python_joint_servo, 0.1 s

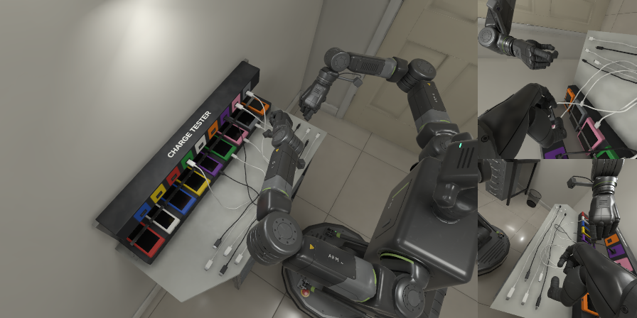R joints 87 65 -72 98 117 -78 -50, 441 -263 162, 0 1 -100, 12 99 1, 11, tips 18 28 107, 18 65 108, 6 43 74, -10 40 66, -21 40 59. L joints 116 16 -111 96 73 -26 -12, 539 -103 200, 70 -8 -71, 12 99 1, 10, tips 17 -29 106, 17 -65 108, 7 -43 74, -10 -40 66, -22 -39 59. Torso joints 277. Base. Camera 307 446 1049, 27 -40 -88, -84 -54 -1
right.servo_j([1.511, 1.129, -1.258, 1.714, 2.045, -1.358, -0.877])
right.gripper.move(0.011)
right.move_thumb(0.018, 0.028, 0.107)
right.move_index(0.018, 0.065, 0.108)
right.move_middle(0.006, 0.043, 0.074)
right.move_ring(-0.010, 0.040, 0.066)
right.move_little(-0.021, 0.040, 0.059)
left.servo_j([2.029, 0.272, -1.937, 1.677, 1.265, -0.454, -0.204])
left.gripper.move(0.010)
left.move_thumb(0.017, -0.029, 0.106)
left.move_index(0.017, -0.065, 0.108)
left.move_middle(0.007, -0.043, 0.074)
left.move_ring(-0.010, -0.040, 0.066)
left.move_little(-0.022, -0.039, 0.059)
torso.move(0.277)
base.move(0.000, 0.000, 0.000)

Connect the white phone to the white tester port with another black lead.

right.servo_j([1.509, 1.108, -1.262, 1.687, 2.042, -1.361, -0.884])
right.move_index(0.018, 0.066, 0.108)
right.move_middle(0.006, 0.044, 0.074)
left.servo_j([2.021, 0.268, -1.944, 1.654, 1.294, -0.442, -0.236])
left.gripper.move(0.011)
left.move_thumb(0.017, -0.028, 0.107)
left.move_index(0.018, -0.065, 0.108)
left.move_middle(0.007, -0.043, 0.073)
left.move_ring(-0.010, -0.041, 0.066)
left.move_little(-0.021, -0.040, 0.059)
base.move(-0.009, 0.001, -0.023)
